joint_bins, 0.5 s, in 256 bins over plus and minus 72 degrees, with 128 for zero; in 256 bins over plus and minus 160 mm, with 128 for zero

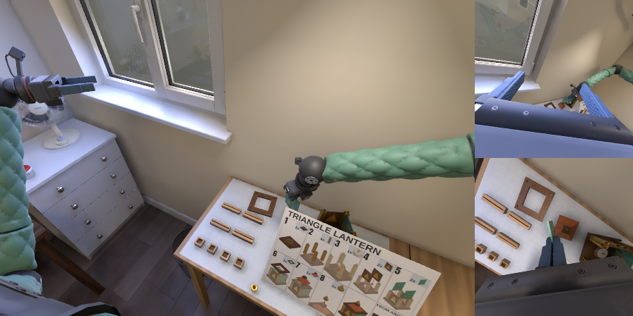R joints 91 28 -122 108 -112 50 52, 710 -15 180, 19 15 -97, 61 -79 -1, 2. L joints 4 40 45 115 -72 79 -25, 585 607 607, 70 -71 -7, -69 -70 19, 110. Torso joints 900. Base. Camera 143 31 866, 70 23 -67, 31 -95 0

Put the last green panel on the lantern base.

130 147 127 138 120 135 154 0 127 127 128 128 128 128 126 255 136 128 128 128
